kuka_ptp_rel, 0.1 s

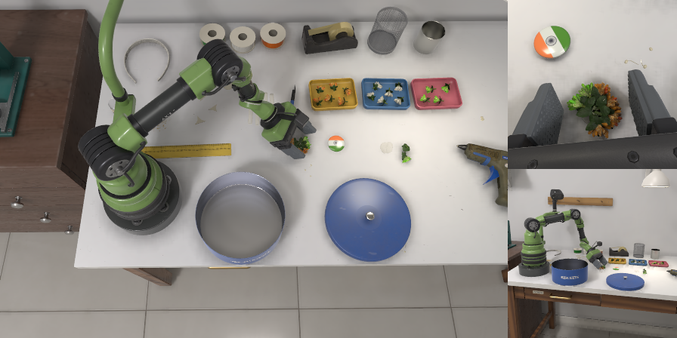R joints -37 73 94 -121 53 -31, 385 138 777, 71 -32 -63, -41 -91 0, 65. Camera 259 -296 1689, 0 37 -93, 100 -1 0

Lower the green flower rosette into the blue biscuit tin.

PTP_REL {A1 0.04, A2 0.06, A3 -0.11, A4 0.02, A5 -0.03, A6 -0.06}
